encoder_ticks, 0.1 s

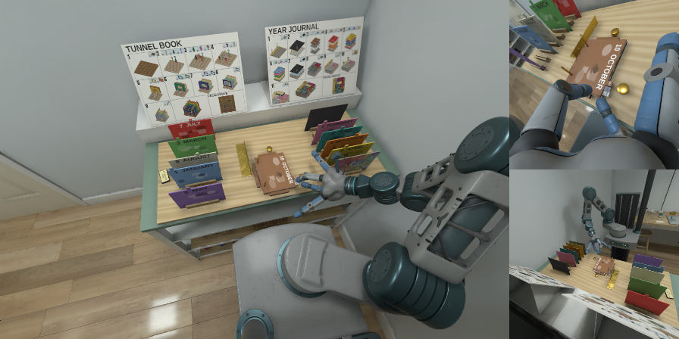R joints 118 -78 36 141 -54 3 77, 330 -84 76, 51 63 -59, -17 -60 -78, 16, tips 0 -18 158, 122 0 140, 0 18 158, -123 0 139. Torso joints 581. Base. Head -10 58. Camera 8 151 739, 52 -9 -85, -17 -99 0
3392,1159,2458,3655,1433,2079,2927,16,0,-18,158,122,0,140,0,18,158,-123,0,139,581,0,0,2048,1935,2709

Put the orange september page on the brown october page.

3379,1112,2367,3581,1477,2196,2956,17,0,-18,157,124,0,139,0,17,158,-123,0,139,581,0,0,2048,1935,2708
